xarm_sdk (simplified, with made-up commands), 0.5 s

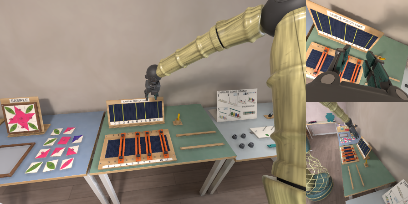R 846 -126 363, 45 2 -89, 4 -100 0, 46. Base. Camera 135 -15 833, 80 -14 -59, -17 -99 0
arm.set_servo_cartesian([846.2, -126.0, 363.5, -179.9, -27.0, 2.0])
arm.set_gripper_position(349)
base.move(0.0, 0.0, 0.0)

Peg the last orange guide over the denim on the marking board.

arm.set_servo_cartesian([847.6, -125.8, 363.1, -179.9, -26.8, 1.9])
base.move(122.3, 6.7, 6.3)
